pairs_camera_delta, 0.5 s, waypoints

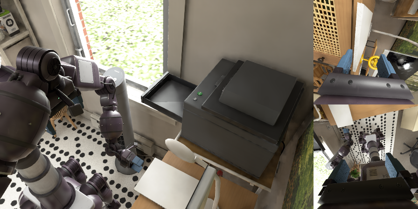R -253 30 647, 2 68 73, -51 63 -58, 94. L -91 325 1258, 85 47 -24, 13 -61 -78, 65. Camera 1178, -2 -68 -73

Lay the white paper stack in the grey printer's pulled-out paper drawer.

R: position x=+0 y=+0 z=+0 rotation rx=+0.1 ry=-0.1 rz=+0.1 | L: position x=+37 y=+39 z=+8 rotation rx=-4.7 ry=+5.7 rz=-5.1 grip=-23
